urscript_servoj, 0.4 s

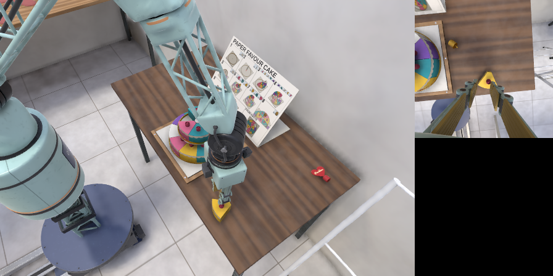R joints 45 44 114 1 23 -32, 523 -494 125, -1 1 -100, -25 -97 -1, 38. Torso joints 201. Base. Camera 265 -797 971, 33 49 -80, 83 -56 0
servoj([0.7883, 0.7719, 1.9881, 0.0153, 0.3953, -0.5543])
rq_move(199)
set_torso([0.201])
set_base([0.000, 0.000, 0.0000])

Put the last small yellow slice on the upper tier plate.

servoj([0.8041, 0.8028, 1.9757, -0.0013, 0.3640, -0.5776])
